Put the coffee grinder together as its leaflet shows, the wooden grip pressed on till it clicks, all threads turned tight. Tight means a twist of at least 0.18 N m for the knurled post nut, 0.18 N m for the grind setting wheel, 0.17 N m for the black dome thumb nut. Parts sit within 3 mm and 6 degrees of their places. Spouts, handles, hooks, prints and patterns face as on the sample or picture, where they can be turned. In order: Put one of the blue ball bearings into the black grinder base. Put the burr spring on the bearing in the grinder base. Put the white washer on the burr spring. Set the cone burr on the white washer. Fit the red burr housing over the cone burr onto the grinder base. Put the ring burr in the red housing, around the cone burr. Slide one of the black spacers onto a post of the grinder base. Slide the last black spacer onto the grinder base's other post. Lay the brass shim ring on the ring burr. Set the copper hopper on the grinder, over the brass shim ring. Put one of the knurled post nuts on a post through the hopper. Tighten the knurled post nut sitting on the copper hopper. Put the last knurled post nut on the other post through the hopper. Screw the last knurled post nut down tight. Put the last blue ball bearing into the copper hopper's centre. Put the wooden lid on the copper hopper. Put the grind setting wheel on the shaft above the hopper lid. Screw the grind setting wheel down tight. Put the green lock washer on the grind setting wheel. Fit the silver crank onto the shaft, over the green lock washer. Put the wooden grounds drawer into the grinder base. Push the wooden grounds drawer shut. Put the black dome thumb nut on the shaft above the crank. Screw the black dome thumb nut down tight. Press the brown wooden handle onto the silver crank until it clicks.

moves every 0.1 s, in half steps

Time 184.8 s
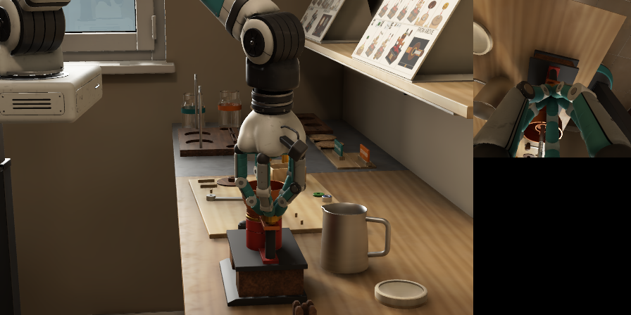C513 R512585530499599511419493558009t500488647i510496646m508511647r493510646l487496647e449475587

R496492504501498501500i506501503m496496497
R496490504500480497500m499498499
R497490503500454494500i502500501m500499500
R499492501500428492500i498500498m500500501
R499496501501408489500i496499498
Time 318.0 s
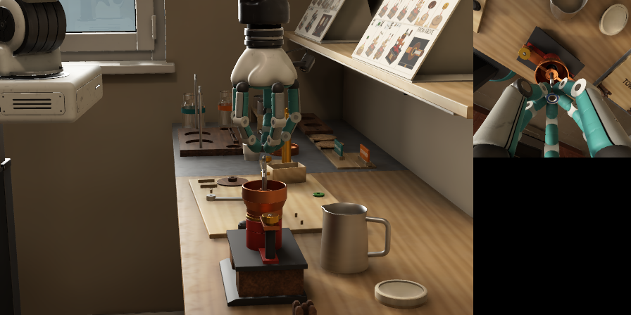C513 R510565549500600499479499402017t500484647i515495646m509514647r490513646l486495646e440453606

R497538503
R499548501
R499550501
R497548503
R496540501
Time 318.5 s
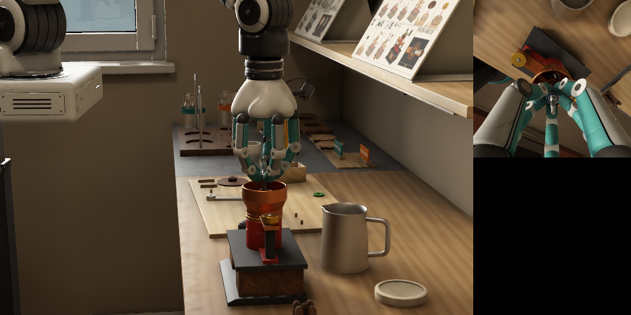C513 R510578549500600500479500402017t500484647i515495646m509514647r490513646l486495646e444458602

R497528503
R497514503
R497504503
hold
hold
R497500503t500504498i495502497m496494496r504495497l506502497
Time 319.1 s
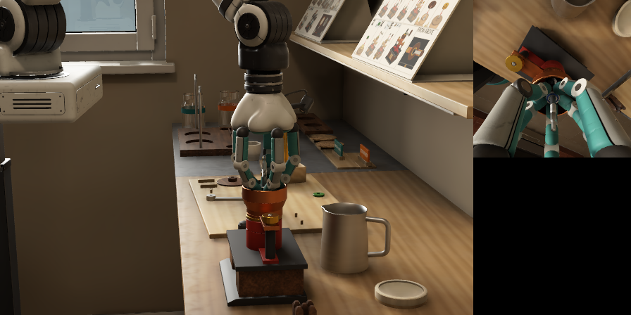C513 R510582549500600500479500402017t500484647i515495646m509514647r490513646l486495646e446459601

R497498503t500501500i499500500m500499500r500499500l501500500
Rt500499500i501500500m500501500r499500500l499500500
R497492503r499500500
R499478501t500499499i501500499m500500499r499500499l499500499
R499460501t500501499i499500499m499498499r501499499l501500499
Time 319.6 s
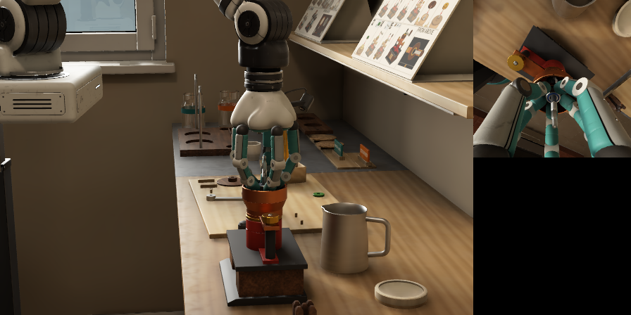C513 R510580549500600500479500402021t500483647i517495646m511516647r488515647l484495646e445459602

R499438501t500497500i502499500m501501499r499502499l498499500
R497426503t500495500i505498500m503503499r497505499l495498500
R496432514m503504499r497505500
R495448531500498500500i503499500m502502500r499502501
R494462559500494500500
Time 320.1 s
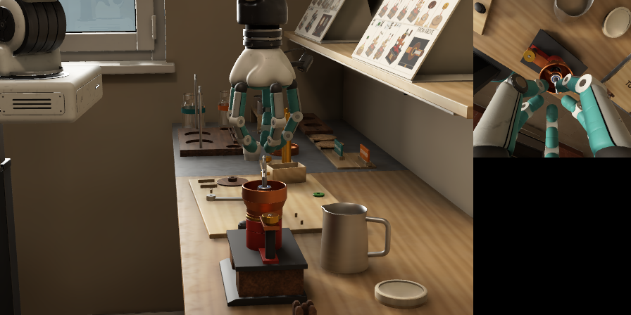C513 R510564552500600500479500402030t500478646i521493646m513519646r486519646l480494646e439452607

R491472586500488500500
R488484607500484500500
R488494618501480501500
R486502622501476501500
R486508622500474500500
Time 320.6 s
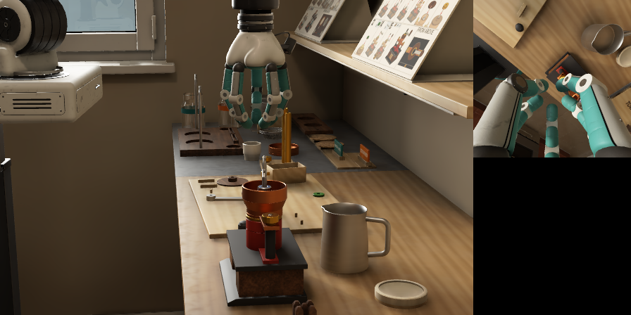C513 R507561581500600500496500400029t500478646i522493646m514519646r486519647l479493646e432443622

R486512622500472500500
R488516621503470500500
R488520618503470500500
R486522617501468501500
R488524618501468501500
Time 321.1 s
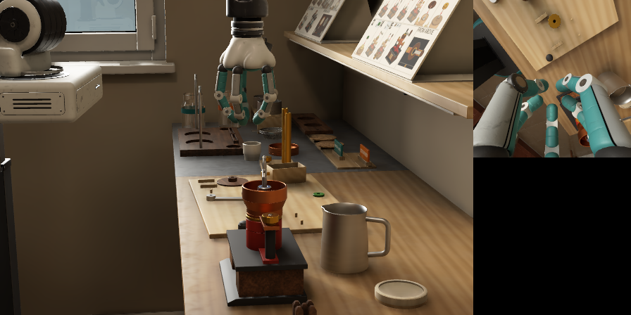C513 R504566615499600499525499403029t500478646i522493646m514519646r486519647l479493646e427439633

R488526618501468499500
R486528617501466499500
R486528617503466500500
R488532615503468500500
R489536614503468500500
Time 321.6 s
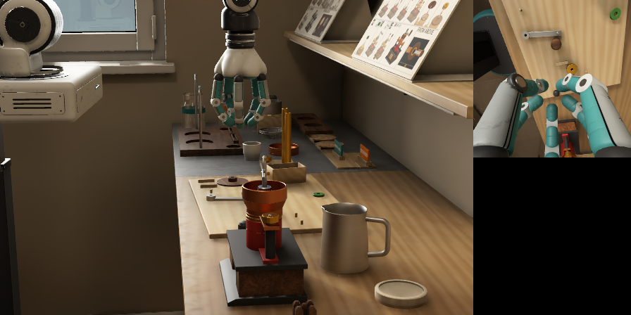C513 R502574648500600499554499416029t500478646i522493646m514519646r486519647l479493646e429440643

R489538614503470500500
R488538613503472500500
R488542613503472500500
R490546611501474499500
R490550606501478499500
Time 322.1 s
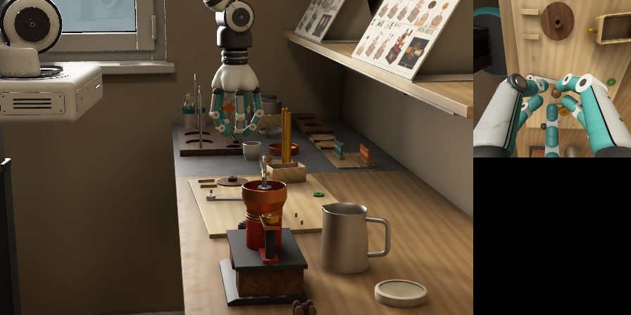C513 R499586680500600499575500433029t500478646i522493646m514519646r486519647l479493646e438445656

R490552600503480500500
R491550583503484500500
R494546565503490500500
R495538545501494499500
R496528528
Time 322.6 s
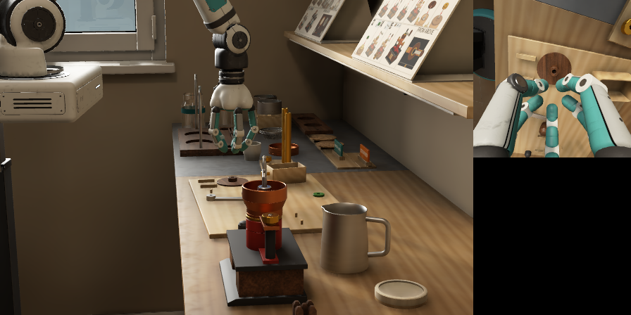C513 R497599701500600499583500444029t500478646i522493646m514519646r486519647l479493646e445454670

R498512513
R500502503
hold
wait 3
R499498496
R497498494
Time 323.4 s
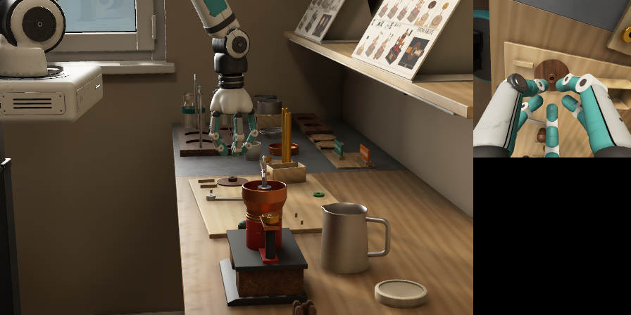C513 R497601703500600500583500444029t500478646i522493646m514519646r486519647l479493646e446456671

hold
hold
hold
R499510499
R499524499
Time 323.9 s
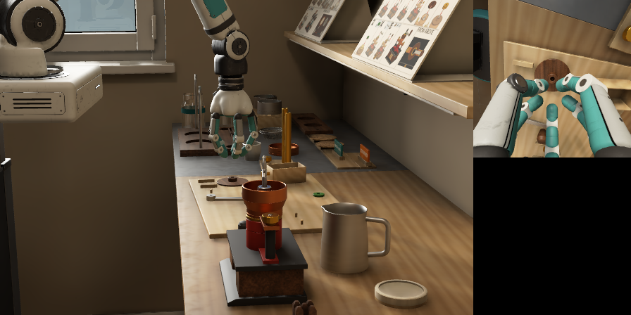C513 R497603703500600500583500444029t500478646i522493646m514519646r486519647l479493646e447456671

R500540497
R499550496
R497550497
R497542497
R499530499
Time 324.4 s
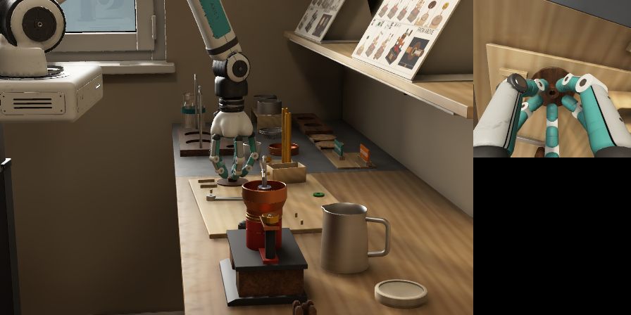C513 R497616702500600500583500444029t500478646i522493646m514519646r486519647l479493646e453464675

R499518499
R499506499
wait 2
Rt500501500m499499500r501499500l501500500
Rt500505500i496501500m497496500r503496500l504501500
Ri493502500m495494500r505493500l507502500
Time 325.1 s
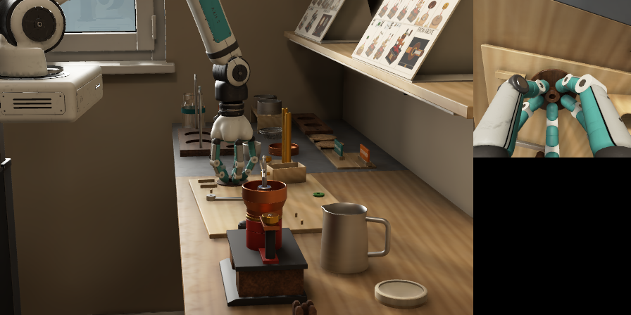C513 R497617702500600500583500444024t500481646i520493646m512517646r488516647l481494646e455466676

Rt500505500i491503500m497496500r503496500l504501500
Rt500499500i496502500m497496500r503496500l504502500
Rt500501499i499501499m499498499r501498499l501500499
Rt500505498i495502497m497495497r505494496l506502497
Rt500508497i490504494m494491494r507491494l510503495
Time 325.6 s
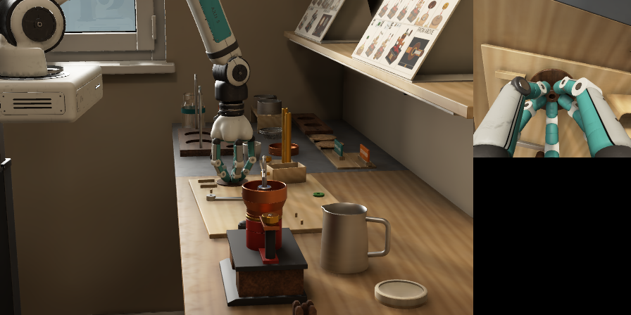C513 R497617702500600500583500444017t500483646i516494647m510513646r490513647l485495646e455466676

Rt500509496i488504493m493490493r508490493l511504494
hold
hold
R499482493i489505494
R499460484
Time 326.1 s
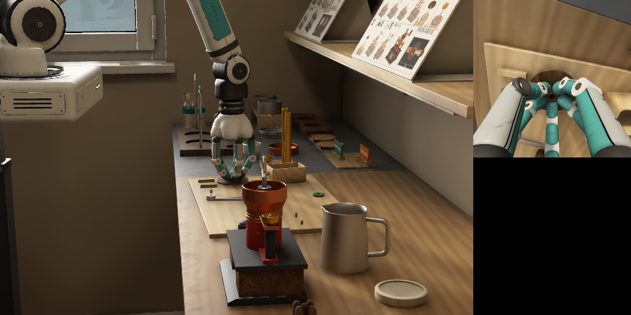C513 R497615702500600500583500444016t500483646i516494646m509513646r491513646l485495646e454465676

R502440460501504499500
R504428435501510501500
R505424412501516501500
R507428397500520500500
R509434390499524499500
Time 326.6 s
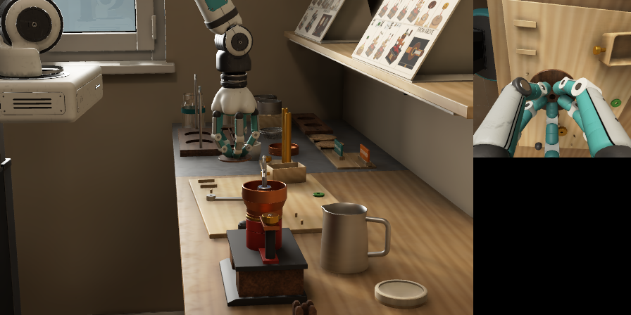C513 R499596680500600501574501433016t500483646i516494646m509513646r491513646l485495646e445451660

R509440387499526501500
R509446382499528501500
R511450380499530501500
R510452379497532500500
R510454379497532500500
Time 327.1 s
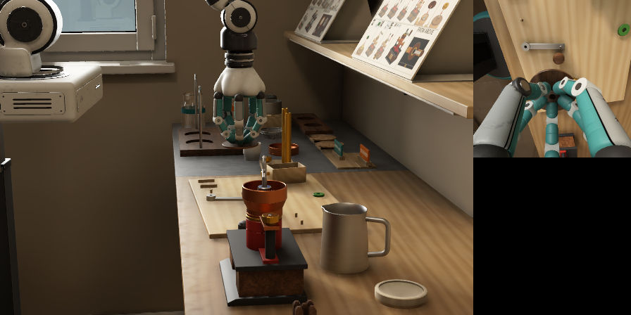C513 R502582648500600501553501415016t500483646i516494646m509513646r491513646l485495646e436443644

R508458377499532501500
R510460376499534501500t500508495i490506494m493491494
R511460375497534500500
R511462375497534500500
R511466375499534499500
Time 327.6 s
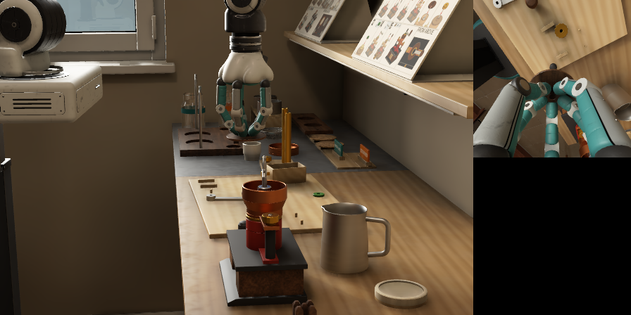C513 R504571614500600501523501403016t500484646i516495646m509513646r490513646l485496646e431441633

R511468375499534499500
R510470373499532501500
R510472373499530501500
R510474373497528500500
R508476374497526500500
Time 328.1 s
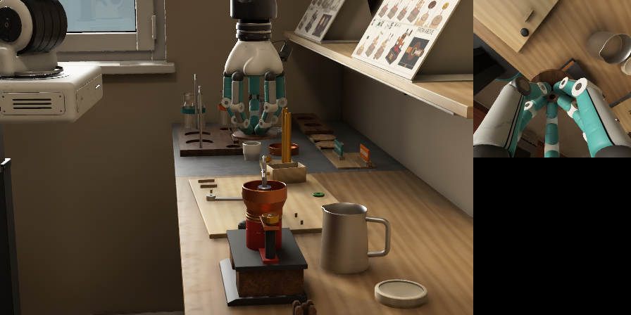C513 R507564580500600501494501400016t500484646i516495646m509513646r490513646l485496646e433444621

R508480377499522501500
R509484382499520501500
R507492397499516499500
R506498417499510499500
R503506444
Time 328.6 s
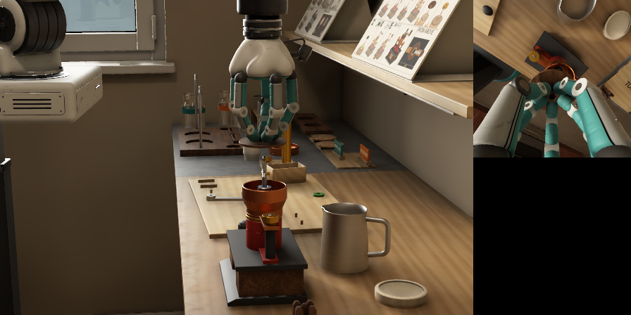C513 R510562551500600501480501402016t500484646i516495646m509513646r490513646l485496646e438451608

R500512467497502500500
R499508487
hold
R499498501
hold
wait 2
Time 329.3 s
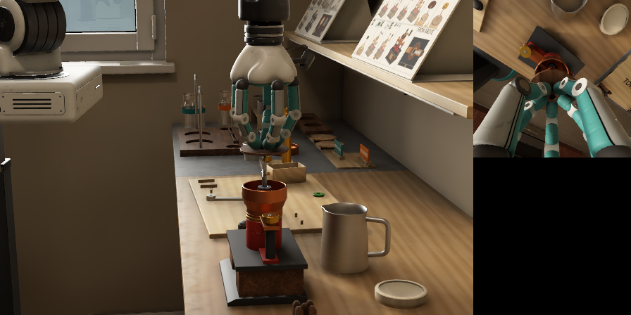C513 R510564548500600500479500402016t500484646i516495646m509513646r490513646l485495646e440453605

R498498504
hold
hold
R497498503
hold
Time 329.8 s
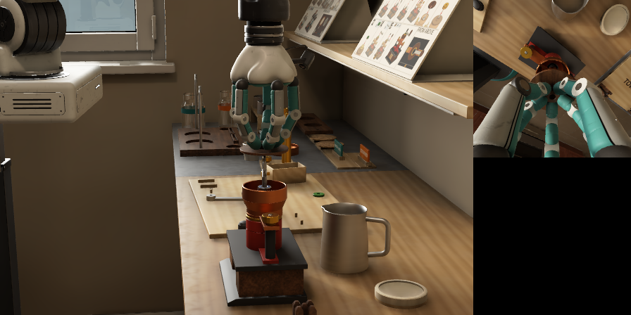C513 R510564549500600500479500402016t500484646i516495646m509513646r490513646l485495646e440453606

hold
R499516501
R499538501
R499552501
R499554501
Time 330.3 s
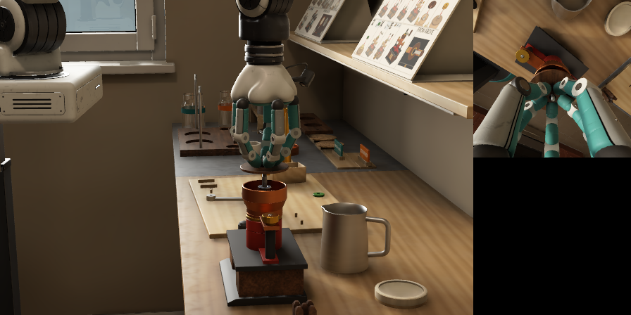C513 R510572549499600500479500402016t500484646i516495646m509513646r490513646l485496646e442456604

R496542501i491506495m494491495r509490493
R496528501
R497512503
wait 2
Rt500506497i492504496m495493496r506492495l507503496
R499496501t500502499i497501499m498498499r502497499l503501499
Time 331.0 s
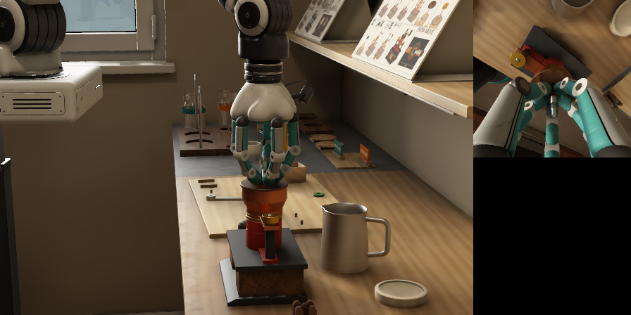C513 R510578549500600500479500402017t500484646i516495646m509514646r491513646l486496646e444458602

R499494501t500499500i501500500m500501500r500501500l499500500
R499492501
R499478501m500500499r500500499l499500499
R499464501t500499500i501500500m501500500r500500499l499499500
R497448503t500497500i502499500m502502500r498502500l497499500
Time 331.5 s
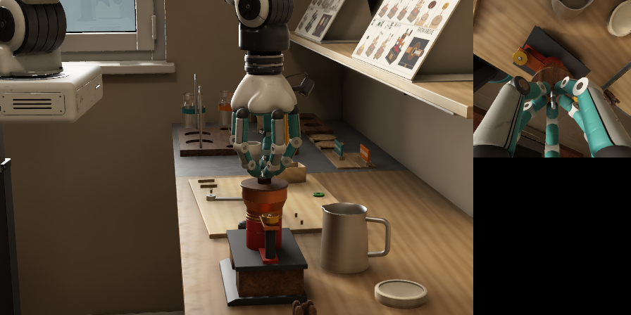C513 R510574549500600500479500402019t500482646i518495647m510515646r490514646l484495646e443456603

R497442505r497503500l496498501
R499454520t500498501i502499500m502502500
R501472537500498500500t500499501
R504486555500494500500
R503498567501492499500t500499500l499500500
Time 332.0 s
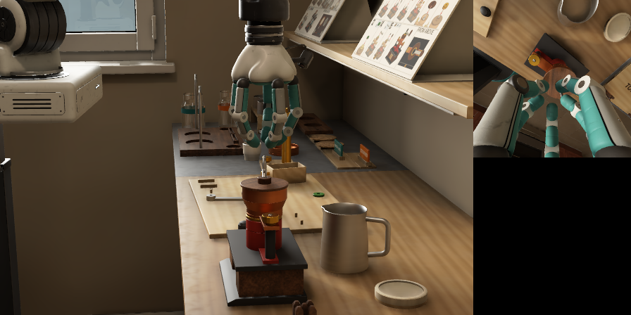C513 R511564557500600500481500402026t500479647i520494647m513517647r487517646l481494646e439451609

R504504561501494499500
R500506545
R499504523500498500500
hold
hold
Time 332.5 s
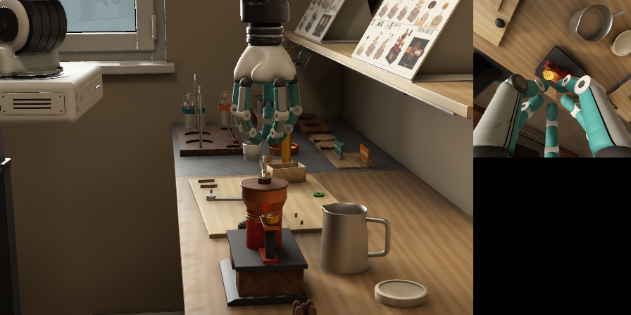C513 R511565567500600500485500401027t500478647i520494647m513517647r487517646l480494646e438449614

R499498501
R499498501
Rt500497501i505498502m502503501r498503501l495498502
Rt500480506i525491506m512516506r488516506l474491507
Rt500456506i560480501m526536506r474536506l440480502
Rt500443500i575476488m534547500r466547500l425476488
